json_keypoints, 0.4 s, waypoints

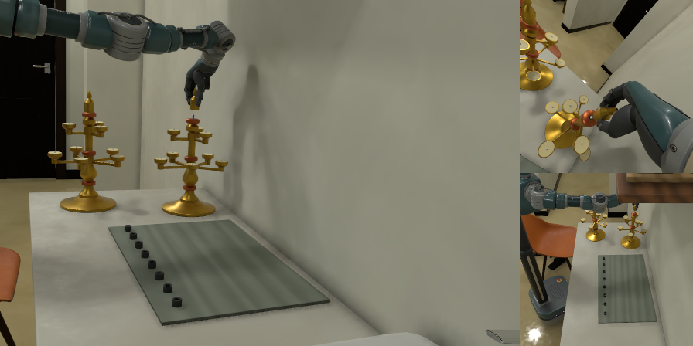R 706 -267 346, 0 0 -100, 39 92 0, 21, tips 15 28 124, 24 64 125, 6 64 125, -10 42 56, -22 42 51. Base. Camera -601 -1403 495, 81 55 -20, 57 -82 7
{"arm": {"points": [706.4, -267.1, 466.4, 698.2, -285.6, 346.4, 714.1, -247.6, 346.5], "thumb": [15.1, 27.6, 124.3], "index": [24.3, 63.9, 125.2], "middle": [5.9, 63.6, 124.9], "ring": [-9.9, 42.0, 56.1], "little": [-21.8, 42.0, 50.8]}, "base": [0.0, 0.0, 0.000]}

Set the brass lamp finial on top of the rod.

{"arm": {"points": [700.5, -265.6, 446.3, 695.7, -276.1, 326.1, 705.7, -252.1, 326.5], "thumb": [16.9, 44.5, 119.6], "index": [22.7, 54.7, 122.3], "middle": [6.3, 55.4, 122.0], "ring": [-10.4, 41.5, 56.8], "little": [-21.5, 42.0, 50.6]}, "base": [0.0, 0.1, 0.000]}
